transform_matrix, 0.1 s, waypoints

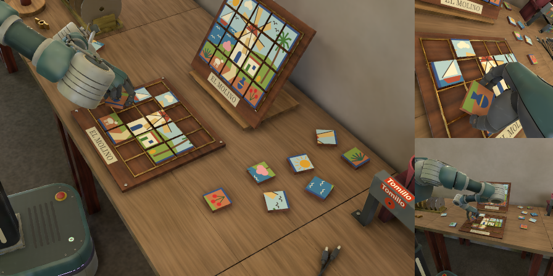R 378 -138 888, 1 1 -100, 78 -62 0, 53, tips 15 12 124, 24 79 125, 6 79 126, -10 41 57, -21 41 52. Base. Camera 203 -1277 1848, 27 65 -71, 93 -37 1
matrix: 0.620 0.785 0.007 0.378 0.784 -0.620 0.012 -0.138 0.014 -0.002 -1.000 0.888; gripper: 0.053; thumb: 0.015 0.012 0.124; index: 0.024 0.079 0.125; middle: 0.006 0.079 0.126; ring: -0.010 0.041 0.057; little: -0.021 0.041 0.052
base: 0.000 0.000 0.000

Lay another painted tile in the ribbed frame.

matrix: 0.907 0.420 -0.026 0.367 0.421 -0.905 0.067 -0.248 0.005 -0.071 -0.997 0.887; gripper: 0.038; thumb: 0.015 0.026 0.123; index: 0.024 0.072 0.125; middle: 0.006 0.073 0.124; ring: -0.010 0.042 0.056; little: -0.021 0.040 0.053
